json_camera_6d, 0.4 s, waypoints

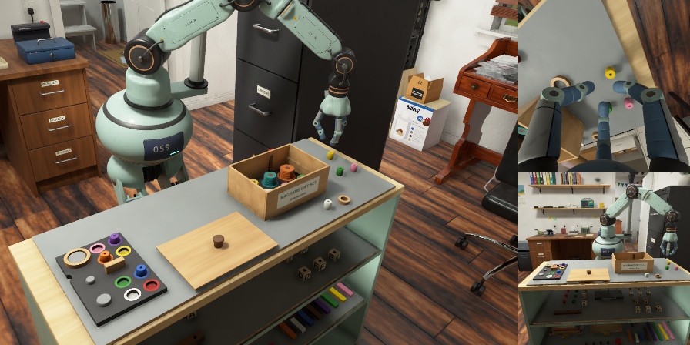R 235 -115 1399, -6 85 52, 94 23 -26, 33, tips 0 -24 146, 21 12 147, -21 12 147. Base. Camera 1506, 6 -85 -52
{"arm": {"position": [0.235, -0.115, 1.399], "rotation": [0.344, -0.469, 0.814, 0.937, 0.230, -0.264], "gripper": 0.033, "thumb": [0.000, -0.024, 0.146], "index": [0.021, 0.012, 0.147], "middle": [-0.021, 0.012, 0.147]}, "base": [0.000, 0.000, 0.000]}

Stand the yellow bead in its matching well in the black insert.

{"arm": {"position": [0.245, -0.090, 1.427], "rotation": [0.328, -0.478, 0.815, 0.943, 0.213, -0.255], "gripper": 0.033, "thumb": [0.000, -0.025, 0.147], "index": [0.021, 0.012, 0.147], "middle": [-0.021, 0.013, 0.147]}, "base": [0.000, 0.000, 0.000]}
